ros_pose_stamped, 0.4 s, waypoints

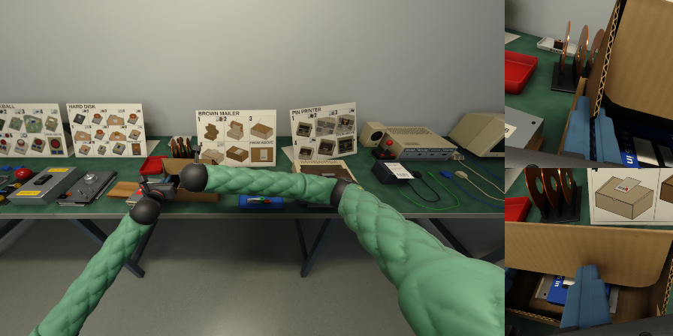R 676 225 156, 77 27 -57, 34 -94 1, 0. L 701 365 103, 99 2 -14, 2 -100 3, 2. Base. Head 0 40. Camera 145 5 626, 76 0 -65, 0 -100 0
right_pose: {position: {x: 0.6765, y: 0.2247, z: 0.1556}, orientation: {x: -0.874, y: -0.154, z: -0.456, w: 0.076}}
right_gripper: {position: 0.0000}
left_pose: {position: {x: 0.7010, y: 0.3652, z: 0.1026}, orientation: {x: 0.755, y: 0.019, z: 0.656, w: 0.003}}
left_gripper: {position: 0.0021}
base: {forward: 0.0000, left: 0.0000, turn_left: 0.000}
head: {pan: -0.002, tilt: 0.698}

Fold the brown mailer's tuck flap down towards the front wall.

right_pose: {position: {x: 0.6951, y: 0.2243, z: 0.1486}, orientation: {x: -0.875, y: -0.153, z: -0.454, w: 0.075}}
left_pose: {position: {x: 0.7012, y: 0.3649, z: 0.1031}, orientation: {x: 0.754, y: 0.017, z: 0.656, w: 0.001}}
left_gripper: {position: 0.0000}
